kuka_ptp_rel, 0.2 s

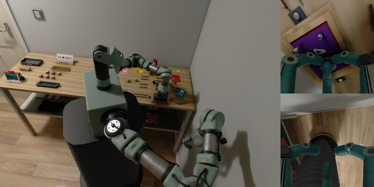R joints 111 66 -94 119 -117 122 -17, 393 -333 231, 0 0 -100, -87 -49 -1, 36, tips 0 -26 133, 23 13 133, -23 13 133. L joints 68 44 -77 101 -142 109 87, 488 234 11, 0 0 -100, 40 92 0, 6, tips 0 17 132, 12 -9 132, 0 0 124. Torso joints 335. Base. Camera -25 -633 990, 25 68 -69, 95 -30 5

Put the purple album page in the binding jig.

R: PTP_REL {A1 0.03, A2 0.00, A3 0.03, A4 0.08, A5 0.01, A6 0.03, A7 0.07}
R: GRIP(36.7)
L: PTP_REL {A1 0.02, A2 0.05, A3 0.02, A4 0.05, A5 0.02, A6 0.01, A7 -0.01}
L: GRIP(12.4)
L: SET_thumb({thumb_x 0.0, thumb_y 3.6, thumb_z 0.4})
L: SET_index({index_x 3.2, index_y -2.7, index_z 0.5})
L: SET_middle({middle_x -2.8, middle_y -1.5, middle_z 0.3})
